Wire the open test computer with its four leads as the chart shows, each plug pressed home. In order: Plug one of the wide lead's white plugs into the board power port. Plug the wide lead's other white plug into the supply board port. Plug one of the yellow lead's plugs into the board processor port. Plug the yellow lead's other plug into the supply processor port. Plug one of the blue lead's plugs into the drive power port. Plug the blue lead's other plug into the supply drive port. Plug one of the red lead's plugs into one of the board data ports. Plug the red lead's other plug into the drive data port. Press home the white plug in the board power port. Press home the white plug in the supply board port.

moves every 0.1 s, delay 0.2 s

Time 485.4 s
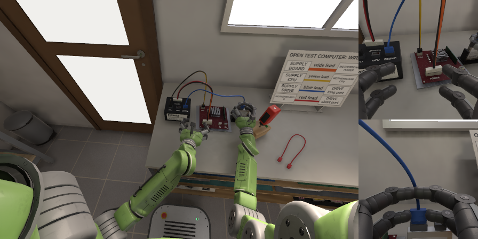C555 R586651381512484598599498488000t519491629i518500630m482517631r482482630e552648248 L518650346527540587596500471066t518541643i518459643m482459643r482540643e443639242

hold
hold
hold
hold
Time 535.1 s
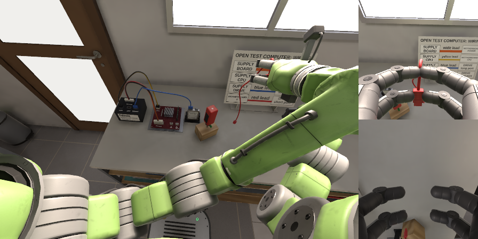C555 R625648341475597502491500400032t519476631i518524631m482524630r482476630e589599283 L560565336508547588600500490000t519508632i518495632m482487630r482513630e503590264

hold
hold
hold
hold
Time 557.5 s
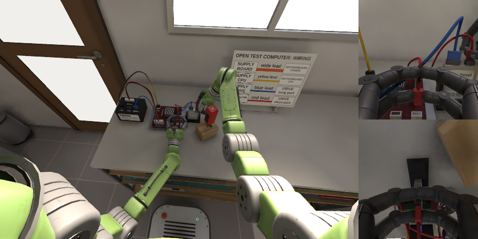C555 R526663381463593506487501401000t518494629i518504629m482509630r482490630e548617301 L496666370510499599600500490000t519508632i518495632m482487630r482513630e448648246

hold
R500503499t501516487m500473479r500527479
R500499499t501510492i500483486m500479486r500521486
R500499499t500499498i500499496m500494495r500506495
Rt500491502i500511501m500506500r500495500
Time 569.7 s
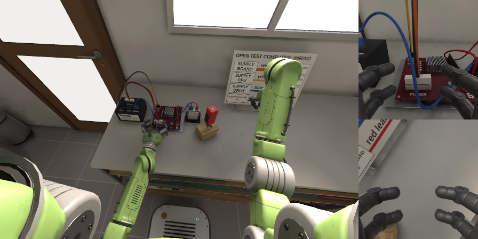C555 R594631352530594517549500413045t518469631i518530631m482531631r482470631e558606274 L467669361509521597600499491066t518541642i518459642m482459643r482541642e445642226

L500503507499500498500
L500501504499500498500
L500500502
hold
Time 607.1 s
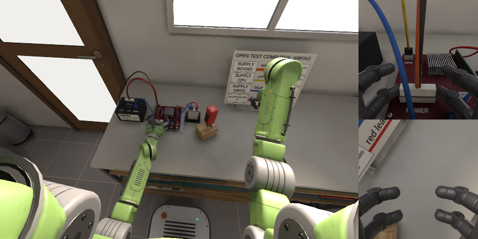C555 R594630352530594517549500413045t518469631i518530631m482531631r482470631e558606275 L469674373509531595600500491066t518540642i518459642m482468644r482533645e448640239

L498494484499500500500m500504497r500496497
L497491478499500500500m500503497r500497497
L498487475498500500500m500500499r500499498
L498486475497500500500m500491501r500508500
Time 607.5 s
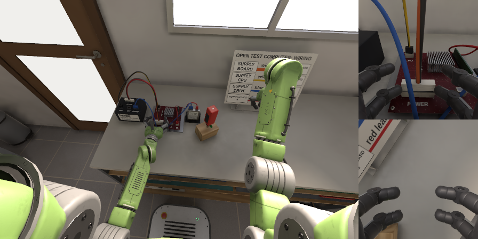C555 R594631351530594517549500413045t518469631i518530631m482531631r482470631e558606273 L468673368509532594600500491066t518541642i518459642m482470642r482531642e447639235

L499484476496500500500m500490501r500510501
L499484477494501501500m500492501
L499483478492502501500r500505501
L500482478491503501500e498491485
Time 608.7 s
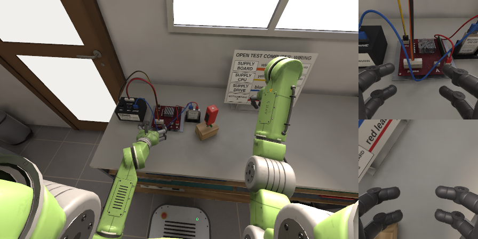C555 R594630352530594517549500413045t518469631i518530631m482531631r482470631e558605274 L468656346514555583599500484067t518541642i518459642m482460642r482541643e444627219

hold
L497498499501499500500t500497497i500503496m500502496r500497496
L494496500501497500500t500493493i500509489m500508489r500492489e500503499
L490492500503495500500t500488489i500512489m500512489r500488489
L485489501504493500500i500511493m500510493r500490493
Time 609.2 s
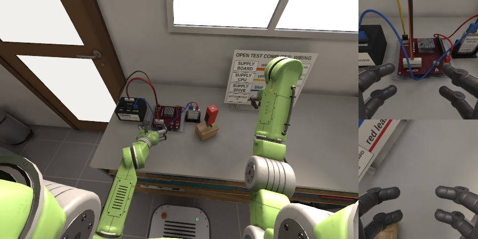C555 R594630352530594517549500413045t518469631i518530631m482531631r482470631e558605274 L469656345514555582599500483066t518541642i518459642m482460642r482541643e444626218

L479485502505491500500i500503497m500503497r500497497
L475482504506489500500t500498498i500503499m500503499r500497499
L473482505507488500500t500499501
L473482506508487500500t500501504i500510497m500511497r500489497
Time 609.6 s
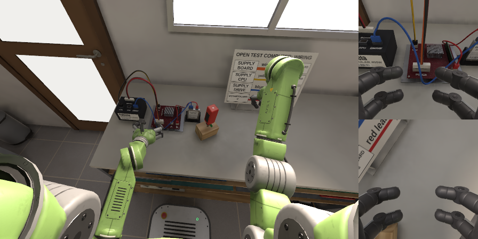C555 R594629352530594517549500413045t518469631i518530631m482531631r482470631e558605274 L462651346506551586600500493040t518528631i518472631m482472631r482528631e444626217

L472484506508487500500t500498500i500501500m500501500r500499500
L472486506509486501500
L473488506510486502500
L474489505511486503500
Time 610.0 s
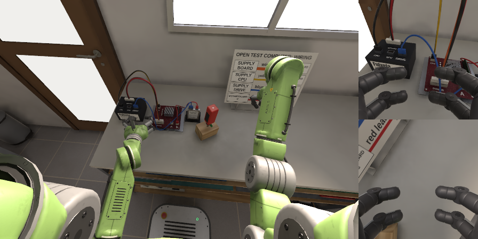C555 R594629352530594517549500413045t518469631i518530631m482531631r482470631e558605275 L451643349491542590600500510034t518528633i518478629m482478629r482522629e445627217

L475491506511486504500
L477493506512487505500
L478495507513487505500
L479495508514488506500
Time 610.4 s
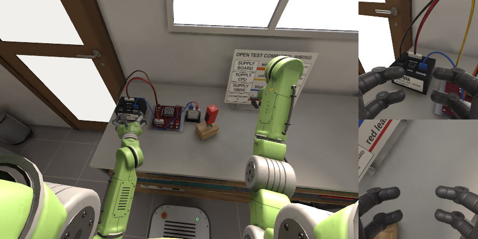C555 R594629352530594517549500413045t518469631i518530631m482531631r482470631e558605275 L439639352472529592596500529036t518526631i518474630m482474630r482526631e445631219

L479495509514488507500
L478496510514489507500
L476496511514492507500
L473497513514495507500
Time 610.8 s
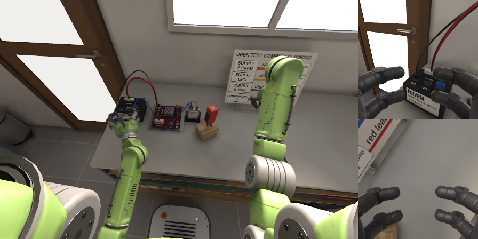C555 R594629352530594517549500413045t518469631i518530631m482531631r482470631e558605275 L430636355456509589590501544036t518526631i518474630m482474630r482526631e446637223

L470499514511501506500
L468501514508506504500
L468505513504511501500
L469508512500514500500
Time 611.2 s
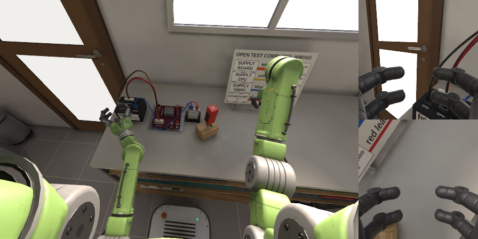C555 R594629352530594517549500413045t518469631i518530631m482531631r482470631e558605274 L419634361450488586586500550036t518526631i518474630m482474630r482526631e450643230

L472510512497516499500
L475509511496517498500
L479508510496518498500
L484509509495518499500
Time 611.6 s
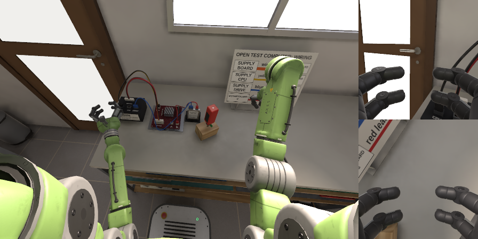C555 R594629352530594517549500413045t518469631i518530631m482531631r482470631e558605274 L407637367467486593594500534036t518526631i518474630m482474630r482526631e454648236

L490507509493518500500
L495506508492518500500
L499506508491518500500
L502505509491518501500
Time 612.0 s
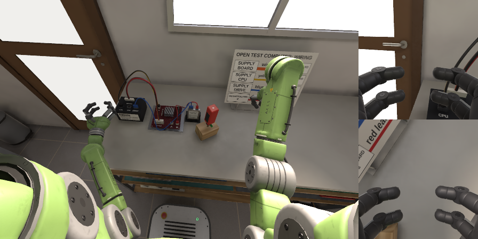C555 R594629352530594517549500413045t518469631i518530631m482531631r482470631e558605274 L401640372491492599600500509036t518526631i518474630m482474630r482526631e451649246

L503504510491518502500
L503504510490517503500
L504504510490516504500
L506503509490516504500
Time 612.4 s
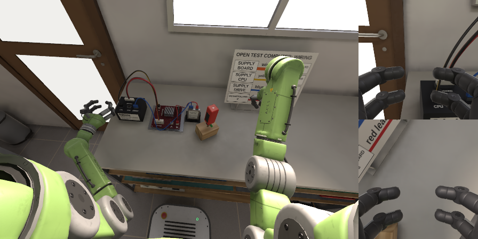C555 R594629352530594517549500413045t518469631i518530631m482531631r482470631e558605274 L402643376516504599599501484036t518526631i518474630m482474630r482526631e442648256

L509503508490516504500
L510502508489516504500
L511502507490514504500
L511500505492512503500
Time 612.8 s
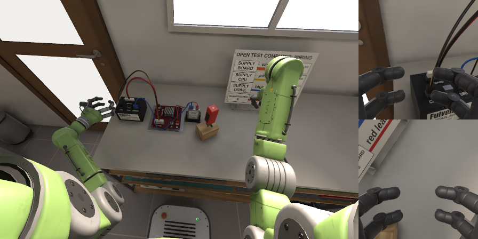C555 R594629351530594517549500413045t518469631i518530631m482531631r482470631e558605274 L405645380537519591593502462036t518526631i518474630m482474630r482526631e433645266

L510501503494510503500
L508500502495508502500
L506500501497505501500
L504498500498503501500
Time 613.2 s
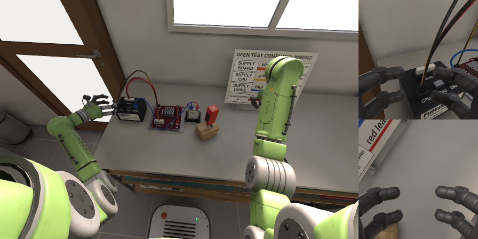C555 R594629351530594517549500413045t518469631i518530631m482531631r482470631e558605274 L410647382551531581584501446036t518526631i518474630m482474630r482526631e427641273

L503499499
hold
hold
hold
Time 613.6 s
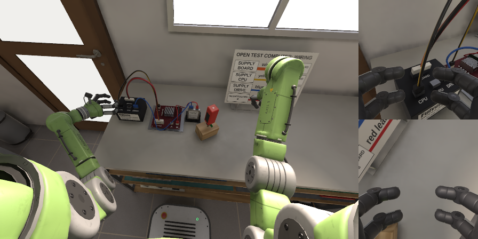C555 R594629351530594517549500413045t518469631i518530631m482531631r482470631e558605274 L411647382554534577582500442036t518526631i518474630m482474630r482526631e426640276

hold
hold
L501498499
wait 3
L502500500
L504500503
L507500506
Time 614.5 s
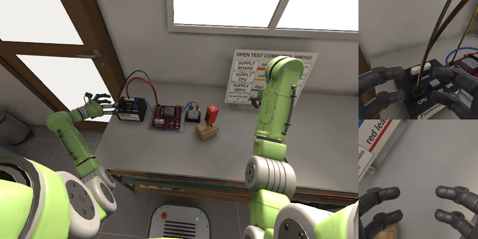C555 R594629351530594517549500413045t518469631i518530631m482531631r482470631e558605274 L411647382554534577582500442036t518526631i518474630m482474630r482526631e426640276

L510500509
L511501510
L512501510
L512501510
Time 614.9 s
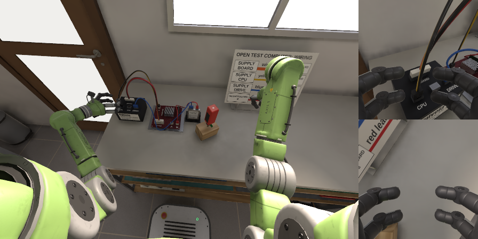C555 R594629351530594517549500413045t518469631i518530631m482531631r482470631e558605274 L414647385554534577581500442036t518526631i518474630m482474630r482526631e427640277

L513502510
L513502510
L512502510
L512502510501499500500
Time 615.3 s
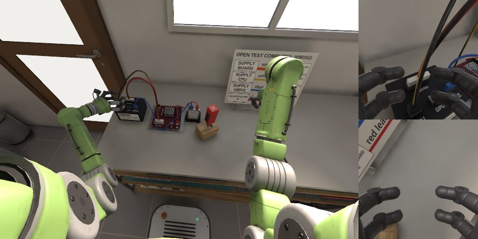C555 R594629351530594517549500413045t518469631i518530631m482531631r482470631e558605274 L419648390554534577581500442036t518526631i518474630m482474630r482526631e428639279

L512503511500498500500
L511503511500498500500
L509502511499497500500
L507502510
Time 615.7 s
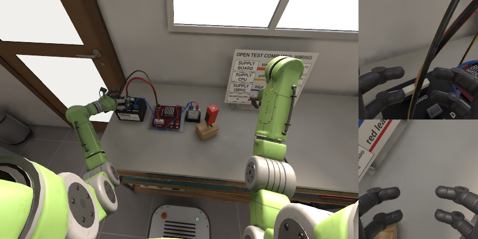C555 R594629351530594517549500413045t518469631i518530631m482531631r482470631e558605274 L424650394554534577582500443036t518526631i518474630m482474630r482526631e430639280

L505501508500498501500
L504501505500498501500
L502501502
hold
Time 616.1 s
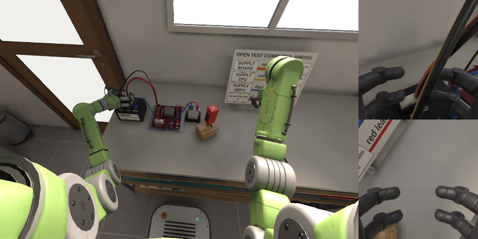C555 R594629351530594517549500413045t518469631i518530631m482531631r482470631e558605274 L426651399551535578584500445036t518526631i518474630m482474630r482526631e431639282

hold
hold
L501499500t500495500i500505500m500505500r500494500
Lt500490500i500511500m500511500r500489500
L501500501t500499499i500504499m500504499r500496499
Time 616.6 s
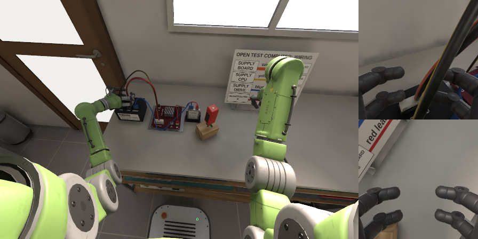C555 R594629351530594517549500413045t518469631i518530631m482531631r482470631e558605274 L427651400550535579584500446035t518526631i518474630m482474630r482526631e431639282

Lt500493496i500513494m500513494r500487494
L501500500t500500499i500503500m500503500r500496500
L501500500t500498501i500502502m500502502
L500501500t500499502r500502503
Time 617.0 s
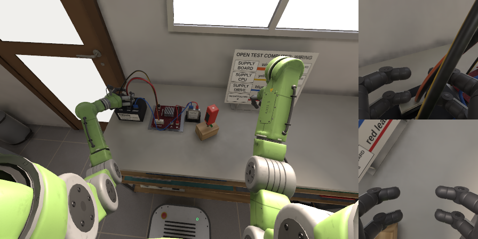C555 R594629351530594517549500413045t518469631i518530631m482531631r482470631e558605274 L427652401550535579584500446016t518518629i518485627m482485628r482514628e431638283

L500502500t500498499i500504498m500505498r500495498
L500502499t500490495i500516491m500516491r500484491
L501502499t500498501i500499501m500499501r500501501
L500502500
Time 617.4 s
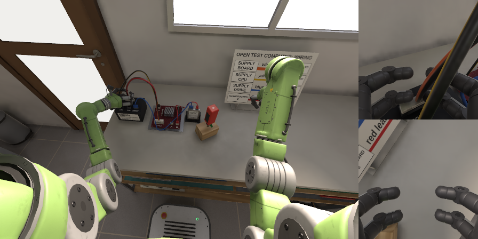C555 R594629351530594517549500413045t518469631i518530631m482531631r482470631e558605274 L427652401550535579584500446015t518517630i518486630m482486630r482514630e431638283

L499503500m500495503r500504502
Lm500495503
Lt500501500m500495502r500501500
Lm500494503
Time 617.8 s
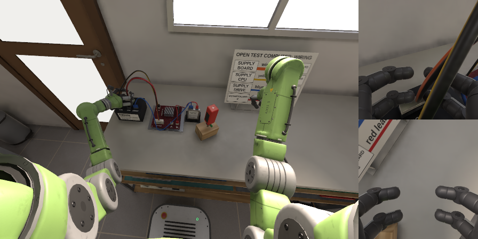C555 R594629351530594517549500413045t518469631i518530631m482531631r482470631e558605274 L427653402550535579584500446013t518514631i518486630m482488629r482515631e431638284

hold
Lm500494503
hold
Lm500496501r500499500
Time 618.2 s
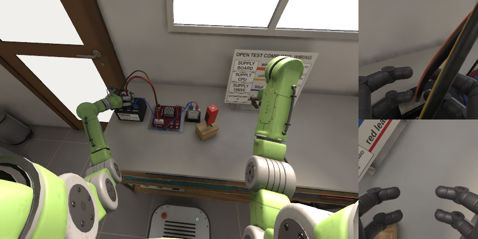C555 R594629352530594517549500413045t518469631i518530631m482531631r482470631e558605274 L427653402550535579584500446014t518515631i518485631m482485631r482516631e431638284

Lm500498500
Lm500499500
L500502499m500501500
L500504500m500501499r500498499
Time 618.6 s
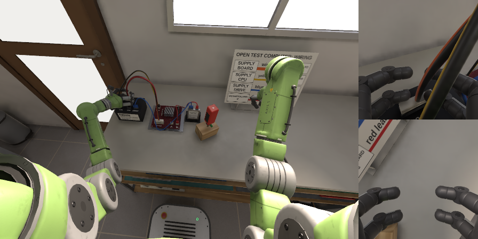C555 R594629351530594517549500413045t518469631i518530631m482531631r482470631e558605274 L427653402550535579584500446014t518515631i518485631m482481632r482516631e431638284

L500505501m500502499
L500506501m500502499
L499507501m500502499
L499508500m500503499
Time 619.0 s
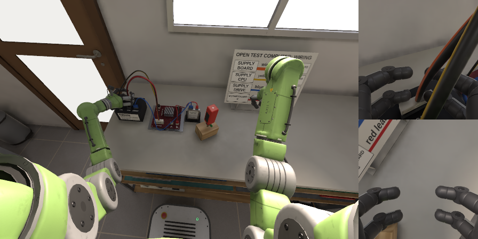C555 R594629352530594517549500413045t518469631i518530631m482531631r482470631e558605274 L427653402550535579584500446014t518515631i518485631m482483631r482516630e431638284

L499509500
L499510499
Lr500497501
Lm500503499
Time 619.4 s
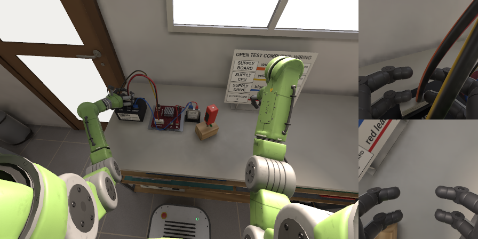C555 R594629352530594517549500413045t518469631i518530631m482531631r482470631e557605275 L427653403550535579584501446014t518515631i518485631m482484631r482516630e430638285

hold
hold
L499510498498499499500m500503499r500496501
L499510498497498497500
L499510498497498496500
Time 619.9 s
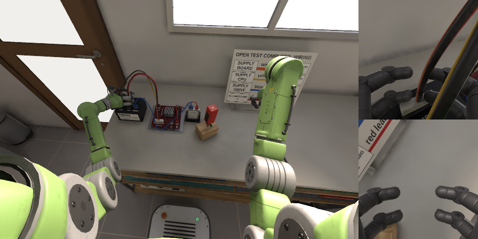C555 R594629352530594517549500413045t518469631i518530631m482531631r482470631e557605275 L427653403550535579584500447014t518515631i518485631m482484631r482516630e430638286

L499510498497497496500
L499510498497497496500m500504498
L499510497497497496500
L499510497498498497500m500505498
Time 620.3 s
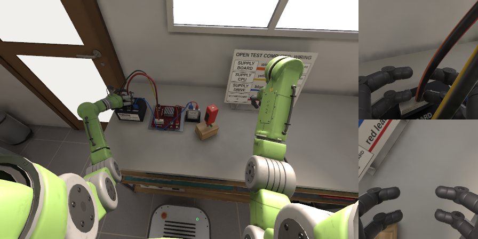C555 R594629352530594517549500413045t518469631i518530631m482531631r482470631e558605275 L426654403549535580586494450014t518515631i518485631m482484632r482515631e430638285

hold
Lm500505497r500498500
Lm500505497
hold
L500509497
L500508497m500506497r500499500
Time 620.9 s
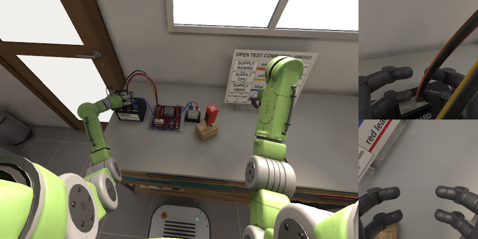C555 R594629352530594517549500413045t518469631i518530631m482531631r482470631e557605275 L426654403548535580587491452014t518515631i518485631m482484631r482514631e431638284

L500506498
L500504498
L500502499m500505497
L500500499m500505497
L501498498m500504497
L501496498500500500500m500504497
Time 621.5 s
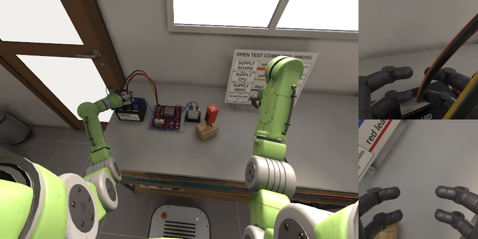C555 R594629351530594517549500413045t518469631i518530631m482531631r482470631e558605274 L426654403548535580587491452014t518515631i518485631m482486631r482514631e431638284

L501494498501500501500
L501493498502501503500m500502499r500500499
L502493498502502504500m500498502
L501495498m500496503
